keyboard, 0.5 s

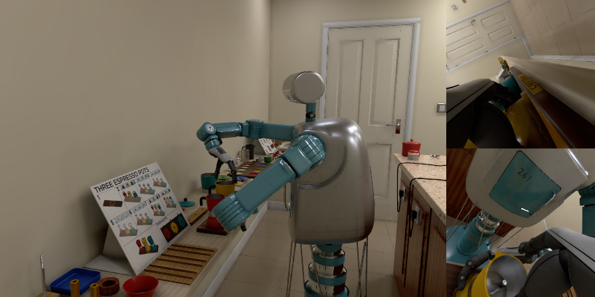R 10 370 1521, 1 100 -1, 70 -1 -72, 95, tips 15 -9 124, 23 101 126, 6 103 125. L 14 508 1517, -76 34 56, -59 0 -81, 76, tips 14 -1 124, 23 -93 126, 6 -90 126. Base. Camera 551, 0 16 99, 100 0 0

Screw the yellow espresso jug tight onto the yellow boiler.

R> a1 f25 q14 x31 thumb 0 12 1 index 0 -12 -1 middle 0 -14 0 L> x15
